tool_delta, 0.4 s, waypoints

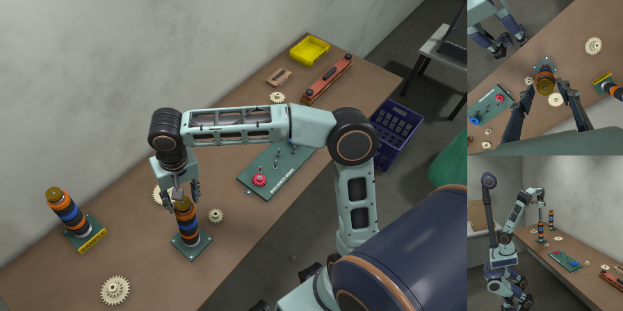R -127 804 446, 0 100 -1, -90 0 -44, 56. Base. Camera 1071, 1 80 59, 100 -1 0

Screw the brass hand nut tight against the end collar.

R500500500500500497471 B500500500
